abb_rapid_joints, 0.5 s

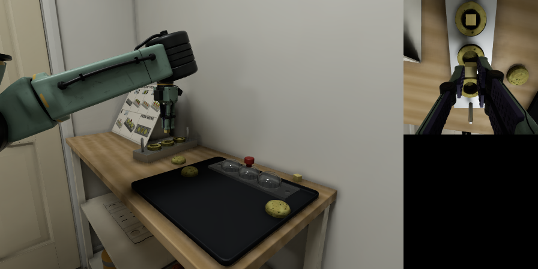R joints 14 109 -90 82 -71 93 56, 726 275 114, 0 0 -100, 22 -97 0, 17. Torso joints 617. Base. Camera 298 -487 281, 60 76 -23, 78 -62 0
MoveAbsJ [13.9,108.8,-89.8,82.2,-71.3,92.8,55.8], vmax, fine, tool0;
g_MoveTo 17.3;
Set_torso [617.4];
Set_base [0.0,0.0,0.0];

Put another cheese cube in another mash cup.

MoveAbsJ [14.2,107.8,-90.6,83.3,-72.2,91.4,56.3], vmax, fine, tool0;
g_MoveTo 15.4;
